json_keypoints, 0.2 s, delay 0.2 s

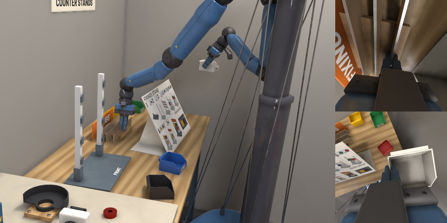R 423 -216 336, 47 15 -87, 29 -96 -1, 7. L 532 294 38, -9 15 -99, -87 -49 0, 8. Base. Camera -751 1467 695, 62 -73 -30, -74 -66 8
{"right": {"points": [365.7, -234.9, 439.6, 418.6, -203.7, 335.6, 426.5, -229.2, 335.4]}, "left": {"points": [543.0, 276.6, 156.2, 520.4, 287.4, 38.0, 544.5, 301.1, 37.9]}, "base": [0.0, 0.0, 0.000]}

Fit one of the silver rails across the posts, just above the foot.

{"right": {"points": [365.5, -234.7, 439.8, 419.5, -206.8, 335.8, 425.4, -225.9, 335.7]}, "left": {"points": [543.0, 276.9, 174.3, 523.7, 289.6, 56.1, 541.6, 299.7, 56.0]}}
